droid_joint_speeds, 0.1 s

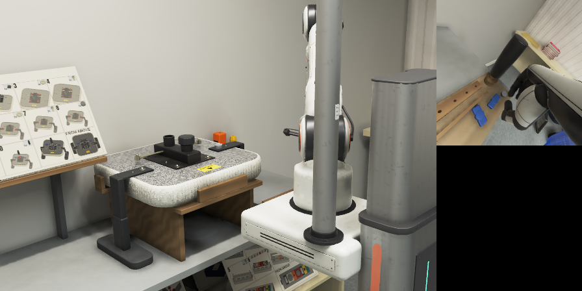R joints 50 33 118 -121 20 132, 418 -486 91, 2 -4 -100, 26 -96 4, 2, tips 24 50 155, 26 84 157, 9 62 105, -14 57 94, -30 55 85. Torso joints 542. Base. Camera -692 1026 748, 72 -64 -27, -67 -74 -3

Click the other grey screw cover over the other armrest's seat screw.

[0.19, 0.28, -0.33, -0.57, -0.19, 0.30, 0.87, 0.001, -0.009, 0.003, 0.000, 0.000, 0.000, 0.000, 0.000, 0.000, 0.000, 0.000, 0.000, 0.000, 0.000, 0.000, 0.000, 0.000, 0.000, 0.00]
